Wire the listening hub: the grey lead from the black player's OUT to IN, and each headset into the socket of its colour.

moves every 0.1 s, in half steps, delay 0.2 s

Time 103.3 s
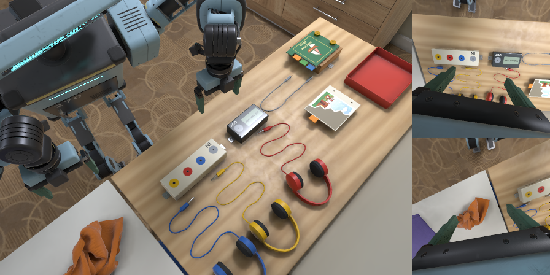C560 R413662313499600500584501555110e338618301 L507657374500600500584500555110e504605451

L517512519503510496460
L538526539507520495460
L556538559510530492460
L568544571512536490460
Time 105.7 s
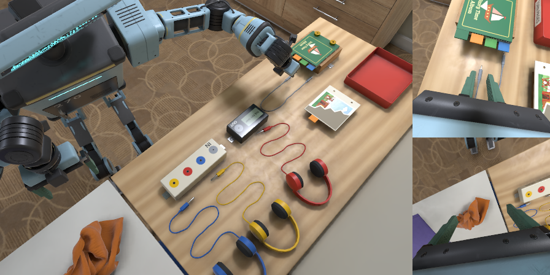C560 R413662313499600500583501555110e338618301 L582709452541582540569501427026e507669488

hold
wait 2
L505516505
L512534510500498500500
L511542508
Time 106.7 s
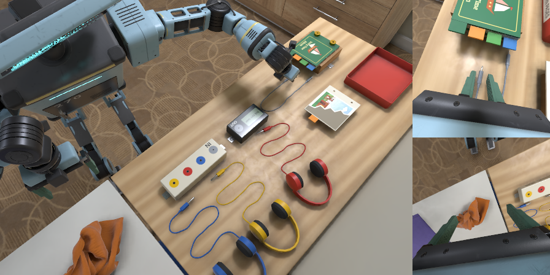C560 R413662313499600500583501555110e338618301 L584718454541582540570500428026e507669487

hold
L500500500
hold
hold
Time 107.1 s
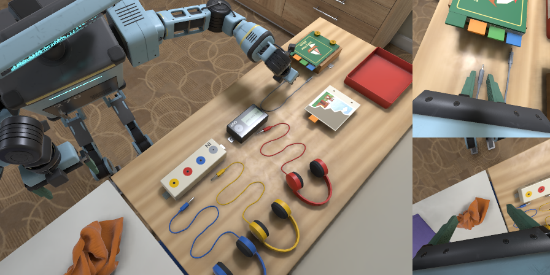C560 R413662313499600500583501555110e338618301 L584720454541582540570500428026e507669487

hold
L500500500498500500475
hold
L500500500500500500500
hold
L497486495498498500500
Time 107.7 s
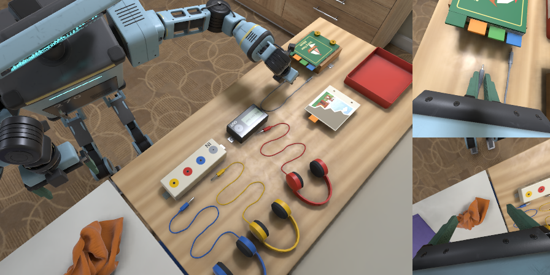C560 R413662313499600500583501555110e338618301 L584721454541582539570499428010e507670487

L492464490492496499500
L477444471476490500500
L457434447455484500500
L440430428441476500500
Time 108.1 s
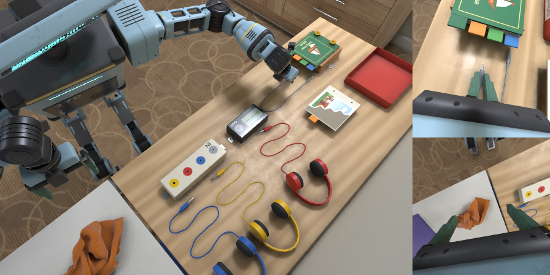C560 R413662313499600500583501555110e338618301 L583717453541583538571497429009e507670488

L431432418434472504500
L425446409430470508500e485550493
L418466402427470511500e481552494
L413482399428470517500e476550500
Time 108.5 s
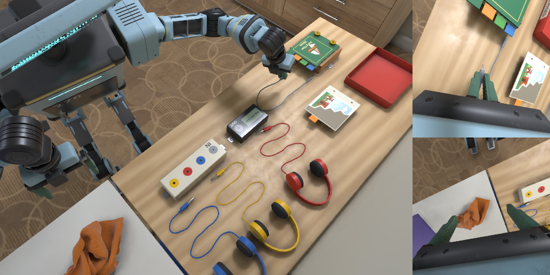C560 R413662313499600500583501555110e338618301 L571703439537592509580472447009e503680488

L411490396429472522500e471562491
L409494394431472524500
L410494392430474528500
L411494396432478530500
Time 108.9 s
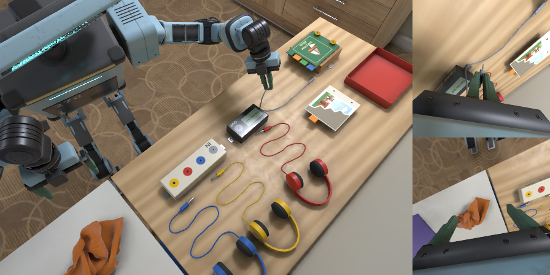C560 R413662313499600500583501555110e338618301 L553698418530590468592463484009e498692487

L414494401435480533500
L426500415446484531500
L446512439459490523500
L466520463475494514500
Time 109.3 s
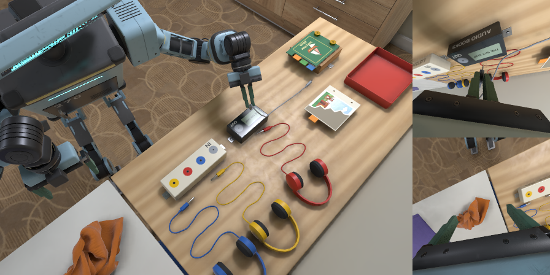C560 R413662313499600500583501555110e338618301 L535697396523570432597484516009e488711479

L486520485489498506500e466528486
L496514497
L500508500500500500500
hold
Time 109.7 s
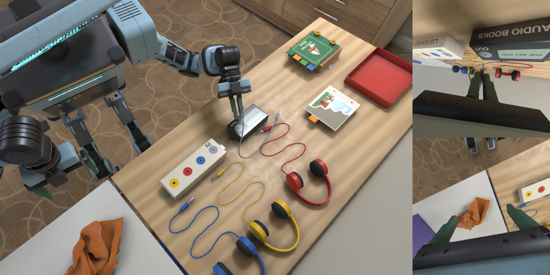C560 R413662313499600500583501555110e338618301 L527700387519557420597500523009e477721473

hold
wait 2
L500502500
L502506498502500500500
L502512498
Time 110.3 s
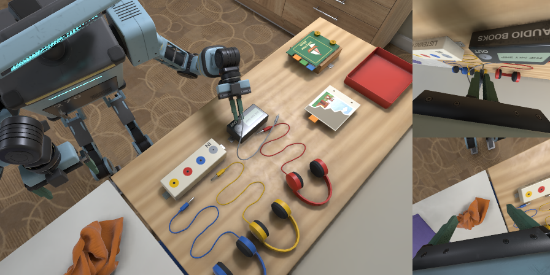C560 R413662313499600500583501555110e338618301 L527701387519557420597500523009e477722473

L500512498502500502500
L500512498502500502500
L502512498502500500500
L502512500
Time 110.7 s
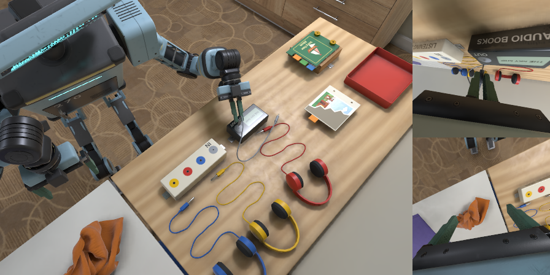C560 R413662313499600500583501555110e338618301 L527704387518558421597501523009e476722473

L500512500
L500510500
L500510500
L500512500
